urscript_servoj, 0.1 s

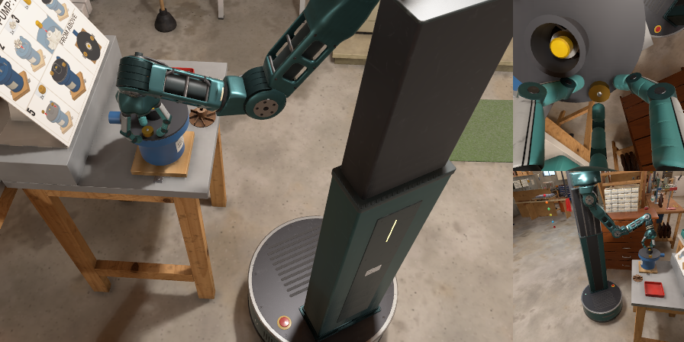R joints -75 28 90 -40 -102 -118, 266 423 182, 0 0 -100, -100 2 0, 42, tips 0 -30 152, 26 15 153, -25 14 152. Torso joints 774. Base. Camera -533 507 1050, 54 -25 -81, -42 -91 0
servoj([-1.3072, 0.4861, 1.5622, -0.6943, -1.7835, -2.0605])
rq_move(182)
set_thumb([0.000, -0.030, 0.152])
set_index([0.026, 0.015, 0.153])
set_middle([-0.025, 0.014, 0.152])
set_torso([0.774])
set_base([0.000, 0.000, 0.0000])

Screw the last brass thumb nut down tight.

servoj([-1.2989, 0.4581, 1.6114, -0.6467, -1.7195, -2.1764])
rq_move(183)
set_thumb([0.000, -0.030, 0.153])
